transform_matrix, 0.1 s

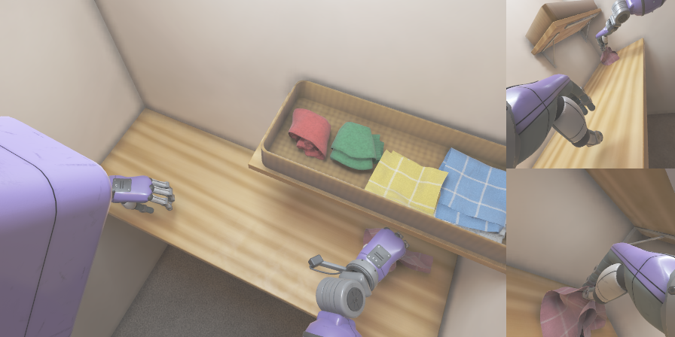R 544 -325 905, 50 -20 -84, 78 -32 54, 0, tips 14 38 125, 20 50 126, 4 49 126, -13 47 121. L 396 200 901, 18 -29 -94, -50 80 -34, 39, tips 14 -20 125, 21 -74 126, 3 -75 125, -13 -75 122. Base. Camera 183 -213 1748, 42 26 -87, 44 -90 -5
right matrix: 0.380 0.776 0.503 0.544 0.925 -0.322 -0.202 -0.325 0.006 0.542 -0.840 0.905; gripper: 0.000; thumb: 0.014 0.038 0.125; index: 0.020 0.050 0.126; middle: 0.004 0.049 0.126; ring: -0.013 0.047 0.121
left matrix: -0.848 -0.499 0.180 0.396 -0.530 0.797 -0.290 0.200 0.001 -0.341 -0.940 0.901; gripper: 0.039; thumb: 0.014 -0.020 0.125; index: 0.021 -0.074 0.126; middle: 0.003 -0.075 0.125; ring: -0.013 -0.075 0.122
base: 0.000 0.000 0.000

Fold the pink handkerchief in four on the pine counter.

right matrix: 0.370 0.780 0.504 0.531 0.929 -0.312 -0.199 -0.314 0.002 0.542 -0.840 0.922; thumb: 0.017 0.059 0.118; index: 0.019 0.038 0.120; middle: 0.005 0.041 0.122
left thumb: 0.015 -0.020 0.125; middle: 0.004 -0.075 0.125
